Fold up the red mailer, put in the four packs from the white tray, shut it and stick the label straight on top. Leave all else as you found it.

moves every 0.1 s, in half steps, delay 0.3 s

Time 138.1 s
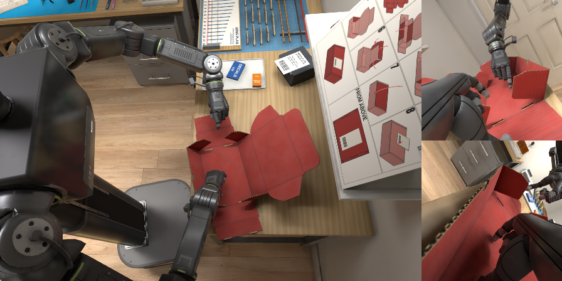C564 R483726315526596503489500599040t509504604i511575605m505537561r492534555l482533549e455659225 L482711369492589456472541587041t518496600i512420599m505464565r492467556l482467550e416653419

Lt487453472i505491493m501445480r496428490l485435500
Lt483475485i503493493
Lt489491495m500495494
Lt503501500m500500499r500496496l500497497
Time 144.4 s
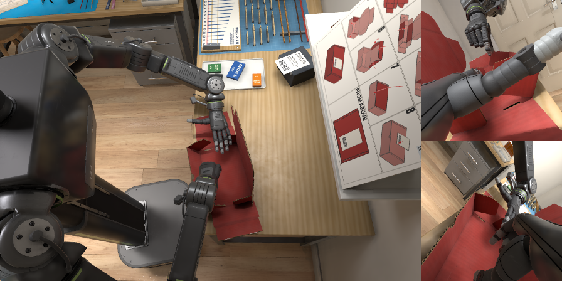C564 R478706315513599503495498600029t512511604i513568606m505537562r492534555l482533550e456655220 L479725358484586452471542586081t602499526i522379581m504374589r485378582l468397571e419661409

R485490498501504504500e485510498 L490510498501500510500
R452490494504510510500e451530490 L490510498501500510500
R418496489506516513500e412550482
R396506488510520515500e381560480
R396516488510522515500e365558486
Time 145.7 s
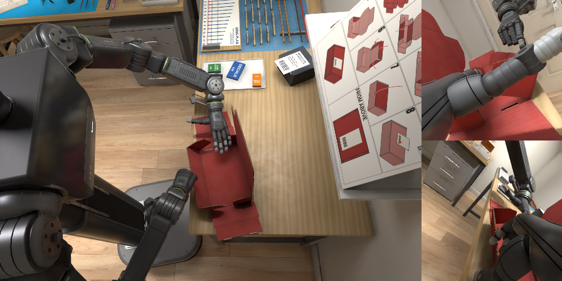C564 R457716315502599513520486597029t512511604i513568606m505537562r492534555l482533550e420671220 L478725357482586452469541586081t602499526i522379581m504374589r485378582l468395569e420661409

R534500508i500500499e507510526 L499514499506494492500
R529498506e506508522 L503520497511488479500
R520498504 L504524496513484470500
Ri499502500 L507524496515482466500
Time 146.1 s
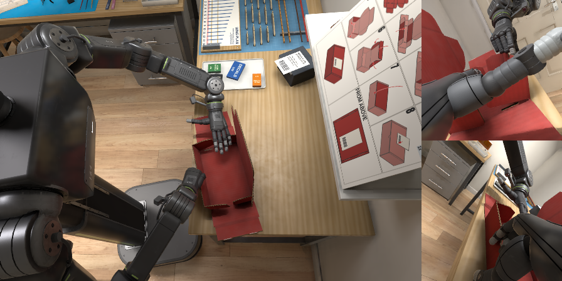C564 R464717317503599514521486597029t512511604i513567606m505537562r492534555l482533550e418675226 L478725357483586453470541586081t602499526i522379581m504374589r485378582l468395569e419661409

L509526498515480466500
L509526498515480466500
Ri499503500 L509526498514480464500
L509526498515482466500
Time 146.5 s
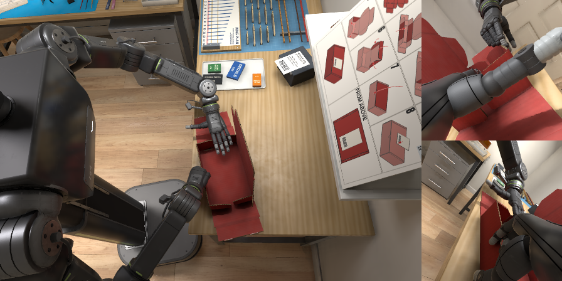C564 R467717317503599514521486597028t512511604i513566605m505537562r492534555l482533550e419676229 L481728357506591459470541586081t602499526i522379581m504374589r485378582l467395569e413662411

L504522499511488477500
hold
hold
hold
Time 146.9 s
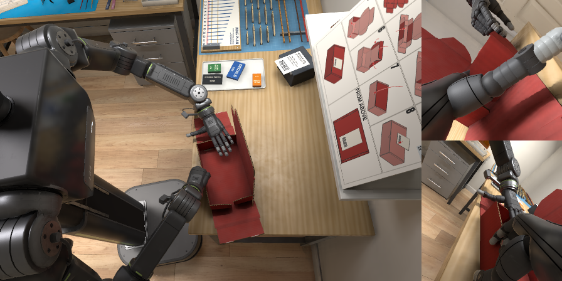C564 R467717317503599514521486597029t512511604i512568605m505537562r492534555l482533550e419676229 L484731357531590468469541586081t602499526i521379580m504374589r485378582l466396569e405664410

hold
hold
Ri500501501
R501502501i500500501
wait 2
Ri500499499
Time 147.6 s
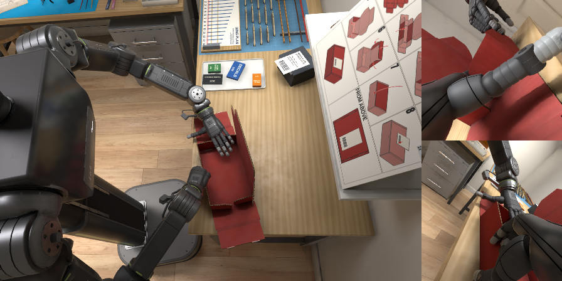C564 R467717317503599514521486597030t512511604i512569606m505537562r492534555l482533550e419676229 L485731357533589470469541586081t602499526i521378580m504374589r485378582l466396570e404665410

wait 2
R485488486499502499500
R472474471499504496500
R473454460498510486500e435492475
R486438457496516474500e408498493
